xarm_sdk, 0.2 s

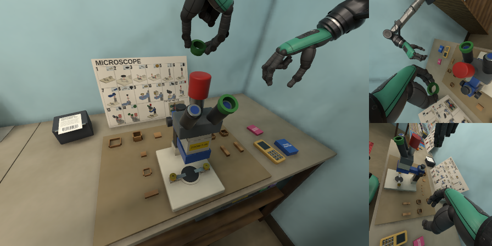R 503 -404 304, 0 0 -100, 45 89 0, 43, tips 15 18 124, 23 76 125, 6 76 125, -10 40 66, -22 39 60. L 511 -140 397, 48 4 -88, 16 98 13, 28, tips 16 -25 124, 24 -69 125, 7 -68 125, -10 -43 56, -22 -42 51. Base. Head -14 26. Camera 182 -24 443, 76 -22 -60, -24 -97 5
right.set_servo_cartesian([503.0, -404.1, 303.8, -180.0, 0.3, 153.2])
right.set_gripper_position(381)
right.move_thumb(14.7, 17.7, 124.2)
right.move_index(23.5, 75.7, 125.2)
right.move_middle(6.2, 75.8, 124.7)
right.move_ring(-10.1, 40.0, 65.6)
right.move_little(-21.6, 38.9, 59.6)
left.set_servo_cartesian([510.8, -140.4, 397.2, 171.5, 27.6, 166.7])
left.set_gripper_position(248)
left.move_thumb(15.8, -25.2, 124.3)
left.move_index(24.0, -68.6, 125.2)
left.move_middle(6.6, -67.9, 124.9)
left.move_ring(-9.8, -42.8, 55.8)
left.move_little(-21.8, -41.6, 50.7)
base.move(0.0, 0.0, 0.0)
head.move(-14.3, 25.9)

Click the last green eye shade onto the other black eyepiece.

right.set_servo_cartesian([503.1, -403.5, 303.5, -179.9, 0.3, 153.1])
right.set_gripper_position(379)
right.move_thumb(14.7, 17.2, 124.0)
right.move_index(23.3, 75.4, 125.2)
right.move_middle(6.2, 76.4, 124.7)
right.move_ring(-10.1, 40.0, 65.4)
right.move_little(-21.0, 39.0, 59.6)
left.set_servo_cartesian([448.9, -135.1, 401.0, 167.0, 27.2, 157.7])
left.set_gripper_position(120)
left.move_thumb(17.3, -43.3, 119.3)
left.move_index(22.7, -60.1, 123.1)
left.move_middle(6.3, -58.4, 121.3)
left.move_ring(-9.9, -43.0, 55.4)
left.move_little(-21.4, -41.6, 50.8)
base.move(0.0, 0.1, 0.0)
head.move(-14.2, 25.9)
